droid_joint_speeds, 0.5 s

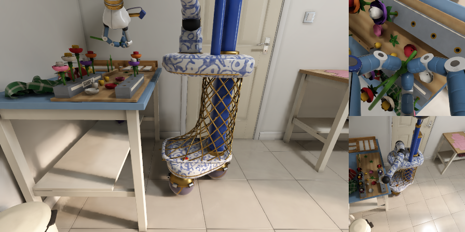R joints -80 59 -41 60 7 94 -33, 371 386 1007, 9 -57 -82, 19 82 -55, 11, tips 0 -17 132, 8 5 132, -11 8 133. Torso joints 572. Base. Camera 167 1120 1015, -1 -92 -39, -100 1 1

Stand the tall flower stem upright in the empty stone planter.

[-0.05, 0.06, 0.02, -0.02, -0.22, 0.11, -0.56, 1.00, 0.000, 0.000, 0.000, 0.000, 0.000, 0.000, 0.000, 0.000, 0.000, 0.000, 0.000, 0.000, 0.000]
